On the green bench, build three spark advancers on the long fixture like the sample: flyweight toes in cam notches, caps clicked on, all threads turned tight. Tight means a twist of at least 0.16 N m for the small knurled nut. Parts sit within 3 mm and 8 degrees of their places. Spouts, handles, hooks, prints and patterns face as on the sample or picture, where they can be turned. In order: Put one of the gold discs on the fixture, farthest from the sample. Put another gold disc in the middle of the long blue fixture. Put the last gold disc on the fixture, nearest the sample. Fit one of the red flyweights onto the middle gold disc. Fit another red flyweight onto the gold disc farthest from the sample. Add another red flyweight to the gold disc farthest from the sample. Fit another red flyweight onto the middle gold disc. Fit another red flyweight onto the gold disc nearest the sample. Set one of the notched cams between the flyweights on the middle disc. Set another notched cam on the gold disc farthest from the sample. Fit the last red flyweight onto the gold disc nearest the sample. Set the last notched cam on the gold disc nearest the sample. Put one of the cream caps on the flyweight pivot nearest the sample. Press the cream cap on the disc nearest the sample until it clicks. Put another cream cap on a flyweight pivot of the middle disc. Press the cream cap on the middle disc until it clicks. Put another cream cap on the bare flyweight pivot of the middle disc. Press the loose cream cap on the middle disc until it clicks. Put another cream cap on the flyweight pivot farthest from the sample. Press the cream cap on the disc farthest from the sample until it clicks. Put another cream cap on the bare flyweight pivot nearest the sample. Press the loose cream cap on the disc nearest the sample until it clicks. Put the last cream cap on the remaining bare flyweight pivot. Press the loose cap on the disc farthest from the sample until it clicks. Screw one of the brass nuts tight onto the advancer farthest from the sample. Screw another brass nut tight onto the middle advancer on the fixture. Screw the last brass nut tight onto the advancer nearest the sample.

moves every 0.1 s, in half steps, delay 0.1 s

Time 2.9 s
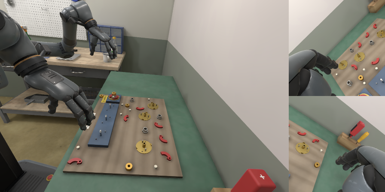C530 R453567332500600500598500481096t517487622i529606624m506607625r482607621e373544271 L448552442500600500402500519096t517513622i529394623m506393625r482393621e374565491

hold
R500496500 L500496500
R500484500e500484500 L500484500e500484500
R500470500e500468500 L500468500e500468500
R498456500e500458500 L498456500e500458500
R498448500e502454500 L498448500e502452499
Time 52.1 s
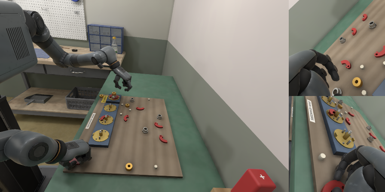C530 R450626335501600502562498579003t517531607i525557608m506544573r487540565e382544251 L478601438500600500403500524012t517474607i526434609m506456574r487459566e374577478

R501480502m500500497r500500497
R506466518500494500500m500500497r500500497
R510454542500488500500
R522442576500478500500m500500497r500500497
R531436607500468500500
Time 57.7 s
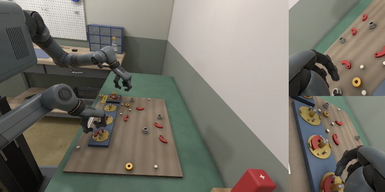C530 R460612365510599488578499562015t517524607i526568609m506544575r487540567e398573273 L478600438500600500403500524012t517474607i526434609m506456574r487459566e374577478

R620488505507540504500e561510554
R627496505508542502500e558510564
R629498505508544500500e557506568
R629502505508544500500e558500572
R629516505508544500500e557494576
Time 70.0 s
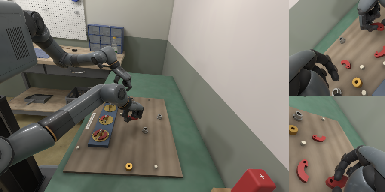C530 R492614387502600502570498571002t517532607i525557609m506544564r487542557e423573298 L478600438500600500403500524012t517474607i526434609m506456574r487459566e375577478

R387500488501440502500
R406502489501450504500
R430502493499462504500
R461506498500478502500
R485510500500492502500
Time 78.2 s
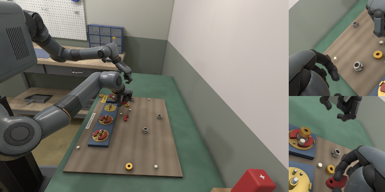C530 R477611414502600503542496591003t517531607i525556610m506544564r487541558e427573310 L476600463500600499403500524012t517474607i526434609m506456574r487459566e367571485

R458518487499486504500
R484516496
R496510499
hold
hold
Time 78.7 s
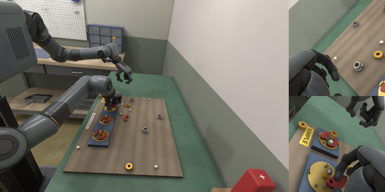C530 R466615411500600503532497595003t517531607i525556610m506545563r487542557e424575305 L477601463500600500403500524012t517474607i526434609m506456574r487459566e367571485

hold
hold
R500502498502502499500
R500506500503504497500
R500508500502504499500
R500506500
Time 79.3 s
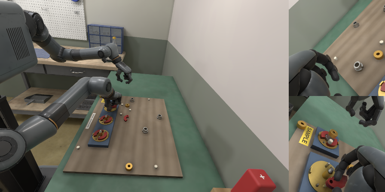C530 R466616411501600504534496594003t517531607i525556610m506545563r487542557e423576304 L477601463500600500403500524012t517474607i526434609m506456574r487459566e367571485

R500506500
R500508500
R500508500
R500506500
R500504500
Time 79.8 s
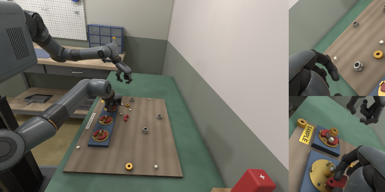C530 R466618411501600505534495594003t517531607i525556610m506545563r486542557e422576304 L477601464500600500403500524012t517474607i526434609m506456574r487459566e367571485

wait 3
Rt501502499i500497498
R500500500t500501500i500499500
Rt500499500i500501500
Rt500498500i500502500
R500498500t500497500i500503500
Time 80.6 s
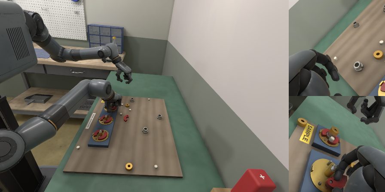C530 R466619411501600505534495594004t517530608i525557610m506545563r486542557e422576304 L476601463500600500403500524012t517474607i526434609m506456574r487459566e367571485

R500496500t500497500i500503500
R500490500t500499500i500505500m500499503r500499502
R502484499500504500500t500501500i500503499m500499507r500499505
R516488502498524501500t500503500m500498507r500498506
R530496505495546503500m500500506r500499506
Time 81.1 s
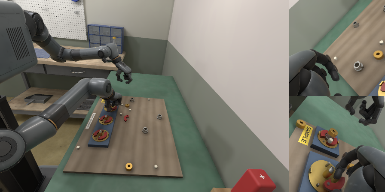C530 R467617411501600505535495593009t517528607i525562609m506544567r487541559e422576304 L477601463500600500403500524012t517474607i526434609m506456574r487459566e367571485

R537502507495560503500m500501505r500499505
R539506508496562501500
R526516504496540499500r500500502
R510522500498514500500m500500501
R500518500
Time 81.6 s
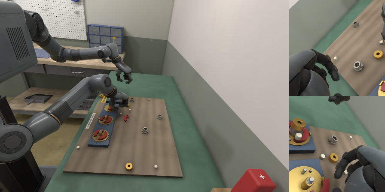C530 R475618413500600500573500568007t517530607i525562609m506544574r487540566e418581315 L476601464500600500403500524012t517474607i526434609m506456574r487459566e367571485

R495508503
R486500507
R477496509
hold
R493498502t501499500
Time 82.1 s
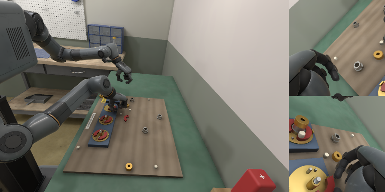C530 R473620414500600500573500568006t516530607i525562609m506544575r487540566e417582316 L477601464500600500403500524012t517474607i526434609m506456574r487459566e367571485

hold
hold
R500496500t500497500i500503500
R500492500t500492501i501509500
R500490500t500488501i501514500
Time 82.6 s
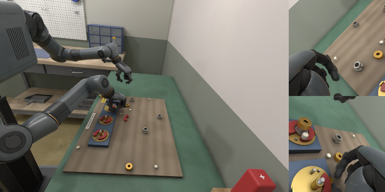C530 R472619414500600500573500568008t517529607i525563609m506544575r487540566e416582316 L477601463500600500403500524012t517474607i526434609m506456574r487459566e367571485

R500490500t500486505i501516506
R499488504t500483511i501517513
R498484508500498498500t500486513i501513513
R499480512503496497500
R499480514
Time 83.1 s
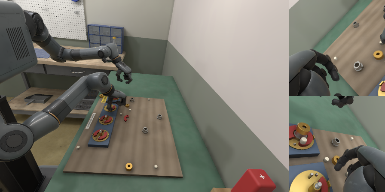C530 R472616415501600501573499568042t517507619i527588621m506544575r487540566e417582316 L477601463500600500403500524012t517474607i526434609m506456574r487459566e367571485

R498478518503496497500e511492505
R497476522505496495500i500499500e521484499
R498476526508494494500t500499500e528480497
R497476530506494493500e521486505
R497478530506494493500e511492513
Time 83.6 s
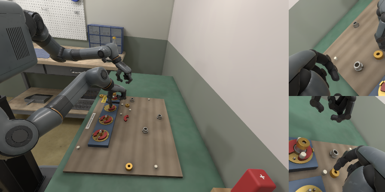C530 R472610421505600505570493571046t517504622i527589624m506544575r487540566e422578317 L476601464500600500403500524012t517474607i526434609m506456574r487459566e367570485

R497482528507494496500
R497490522505494497500
R498496516503496497500
R499498514503498497500
R499500512505498497500
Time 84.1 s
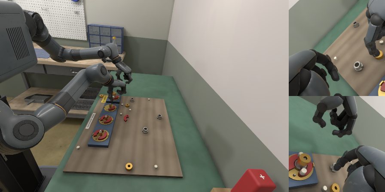C530 R471606428509599510566487574047t517503622i527589624m506544575r487540566e423577320 L476601464500600500403500524012t517474607i526434609m506456574r487459566e367570485

R498500508502498499500
hold
hold
hold
R502516499
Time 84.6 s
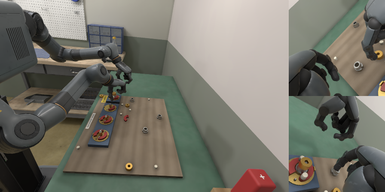C530 R471606429510599511565485575047t517503622i527589624m506544575r487540566e423577321 L476601464500600500403500524012t517474607i526434609m506456574r487459566e367570485

R502530499
R500532500
R500528500
R498522500
R500514500
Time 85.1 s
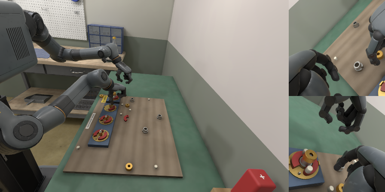C530 R471613429510599511565485575046t517503622i527589624m506544575r487540566e421579321 L476601464500600500403500524012t517474607i526434609m506456574r487459566e367570485

R502508499
R507504498
R509502496
R509500496
hold
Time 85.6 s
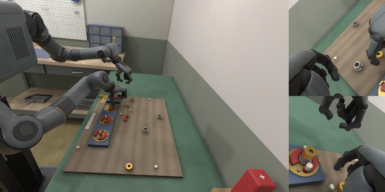C530 R473615429510599511565485575046t517504622i527589624m506544575r487540566e421579321 L476601464500600500403500524012t517474607i526434609m506456574r487459566e367570485

hold
R496496501
R493492502
R496482501
R498470500
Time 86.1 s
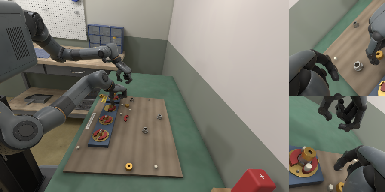C530 R472613429510599511565485575046t517504622i527589624m506544575r487540566e421579321 L476601464500600500403500524012t517474607i526434609m506456574r487459566e367570485

R500458500
R500456500
R500464500e519484497
R500476500e522482493
R500490500e514490495
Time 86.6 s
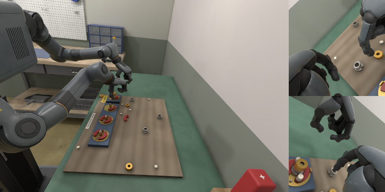C530 R472603429510599511565485575046t517504622i527589624m506544575r487540566e425576320 L476601464500600500403500524012t517474607i526434609m506456574r487459566e367570485

R500496500
hold
hold
R500494492t500502498i500497496 L505506495500506500500t500503500i500497500
R503490478t500507492i500492489 L514516487500516500500t500506500i501494500
R507492446498500501500t500512486i499489486 L534540465500536498500
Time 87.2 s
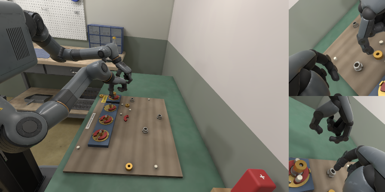C530 R472602428510599511565485575045t517504622i527587623m506544575r487540566e426575319 L477601463500600499403500526013t517474607i526433609m506456574r487459566e367571485

R511498414497500503500t500511488i499490490 L555562446499558498500
R516500387495500505500t500509493i499490496 L564560436499568498500
R518502371495500505500t500509497 L563546438499566498500
R517500366495500505500t500506499i500495500 L542530455499546498500
R515498366495500505500i500497500e473468394 L520518476499524498500
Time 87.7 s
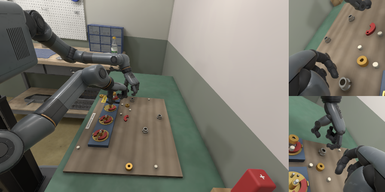C530 R475601404508599508565489575021t517520608i526571609m506544575r487540566e422574299 L490614449501600499428501570021t517480607i526428609m506456574r487459566e387570483

R515498368495500505500e470458398 L504508491499510498500
R517498368495500505500t500501500
R517500366492500506500t500498500i500499500
R517502368492500506500t500501500i500496499m500500499r500500499
R517500383495500505500t500499500i500499500m500500501r500500501
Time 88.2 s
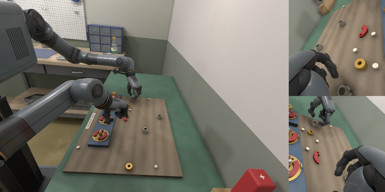C530 R479601367503600503566495575016t518524608i526568609m506544575r487540566e412563272 L493617446502600498437503578021t517480607i526428609m506456574r487459566e391570482

R514500403497500503500t500503499i500498499m500500499r500500499
R507498438497500503500t500501500i500502500m500500501r500500501
R503500470
R502500490
hold
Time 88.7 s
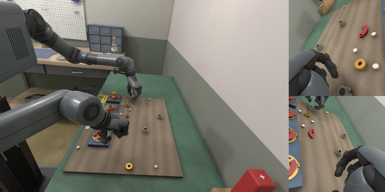C530 R481601344500600501566499575014t518525607i526567609m506544575r487540567e404552260 L493617446502600498437503578021t517480607i526428609m506456574r487459566e391570482

R500500500
hold
L500500500t500497500i500502500
L500510502t500495500i500505500
R500500500 L500520500
L500522500i500505500
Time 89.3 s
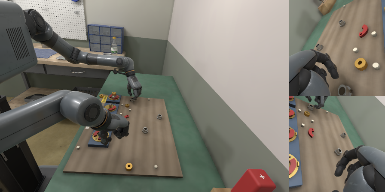C530 R481601344500600500566500575014t518525608i526568609m506544575r487540567e404552260 L493618446502600498437503578018t517477607i526430609m506456574r487459566e391570482

L500518500t500498500i500505500
L500514500i500505500
L500508500t500498500i500505500
Li500499500
Li500501499
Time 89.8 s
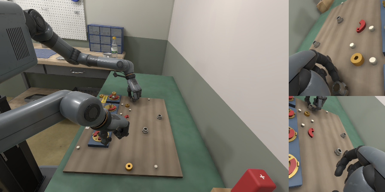C530 R481601344500600500566500575014t518525608i526568609m506544575r487540567e404552260 L493622446502600498437503578011t517474607i525437609m506456574r487459566e391571480

Lt501496498i500504498m500500497r500500497
Lt501495498i500507497
Lm500500497r500500497
Lt500494499i499507498m500500497r500500497
L499500498t501494498m500500497
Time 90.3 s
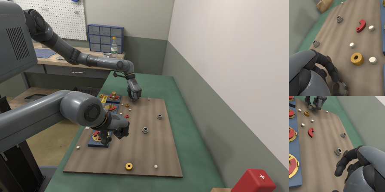C530 R481601344500600500566500575014t518525608i526568609m506544575r487540567e404552260 L493622446502600498437503578009t517472607i525438608m506456571r487459563e391571480

L496492493500496500500m500500497r500500497
L492482483500488500500m500500497r500500497
L478468457500472500500
L460456428500454500500m500500497r500499497
L448444402502440500500e448546462
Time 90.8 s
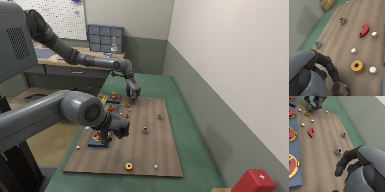C530 R482601344500600500566500575014t518525608i526568609m506544575r487540567e404552260 L491618442502600498429503570008t517472607i525438609m506456567r487459559e387572481

L443438389502432500500e459560434
L442460384500428500500m500499498r500499499
L442486386500426500500
L442498386500426500500
L441500388500430500500
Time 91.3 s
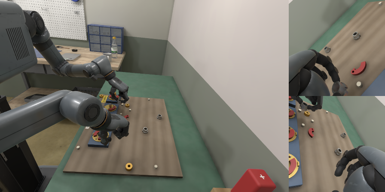C530 R481601344500600500566500575014t518525608i526568609m506544575r487540567e404552260 L475608414502600500401502514008t517472607i525438609m506455564r486458556e376587462

L451500407502444500500
L464502429502458500500e516512438
L479506460502476500500e522502479
L493508486e516498502
L499504498500498502500e509498506
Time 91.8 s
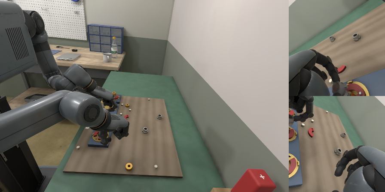C530 R481601344500600501566500575014t518525608i526568609m506544575r487540567e404552260 L463608392503600501406503467009t517472607i525438609m506455563r486457556e377593442

hold
L500500500
hold
hold
L500506502499498498500
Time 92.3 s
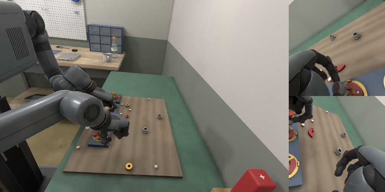C530 R481601344500600500566500575014t518525608i526568609m506544575r487540567e404552260 L463608392502600501406503466009t517472607i525438609m506455563r486457556e379593442

L498512501498496493500
L498516500
L499516498
L500510500
hold
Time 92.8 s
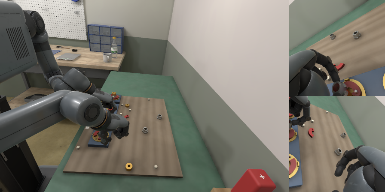C530 R481601344500600500566500575014t518525608i526568609m506544575r487540567e404552260 L463611392505600500407505464009t517472607i525438609m506455563r486457556e376593443

hold
hold
L500500500500498500500
L500502500
L500504500
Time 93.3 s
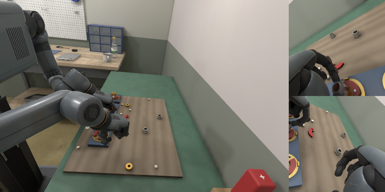C530 R481601344500600500566500575014t518525608i526568609m506544575r487540567e404552260 L463612392505600500407505463009t517472607i525438609m506455563r486457556e376593443

L500508500
L500510500
L500510500
L500510500
L500510500
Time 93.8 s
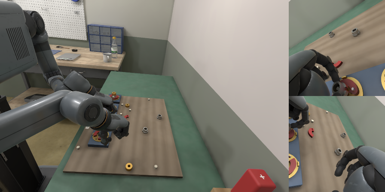C530 R481601344500600500566500575014t518525608i526568609m506544575r487540567e404552260 L463614392505600500407505463009t517472607i525438609m506455563r486457556e376593443

L500510500
L500510500
L500500500
hold
hold
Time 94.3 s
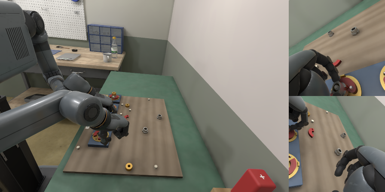C530 R481601344500600500566500575014t518525608i526568609m506544575r487540567e404552260 L463616392505600500407505463009t517472607i525438609m506455563r486457556e375593444

Lt502495498i499508496
hold
hold
L500496500
L500492500
